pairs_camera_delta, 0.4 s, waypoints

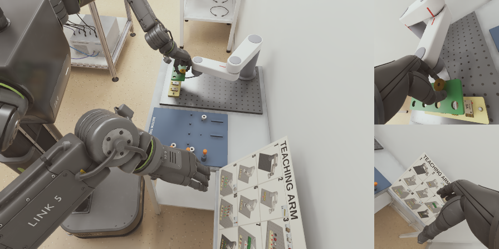R -17 103 477, -2 57 82, 100 -3 5, 81, tips 13 -10 103, 18 89 104, 3 90 105, -11 90 102, -24 88 86. L -19 -227 996, -4 58 81, -91 31 -27, 13, tips 12 -22 104, 13 -58 105, 6 -36 56, -8 -34 50, -18 -34 45. Base. Camera 807, 2 -57 -82

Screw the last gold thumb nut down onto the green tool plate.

R: position x=+0 y=+0 z=+0 rotation rx=+0.0 ry=-0.3 rz=+0.1 thumb thumb_x=+0 thumb_y=+0 thumb_z=+0 | L: position x=+3 y=+3 z=-1 rotation rx=+1.2 ry=-25.1 rz=-36.3 grip=-1 thumb thumb_x=+0 thumb_y=-1 thumb_z=+0 index index_x=+0 index_y=+1 index_z=+0 middle middle_x=+0 middle_y=+0 middle_z=+0 ring ring_x=+0 ring_y=+0 ring_z=+0 little little_x=+0 little_y=+0 little_z=+0 | base forward=+0 left=+0 turn_left=-0.1
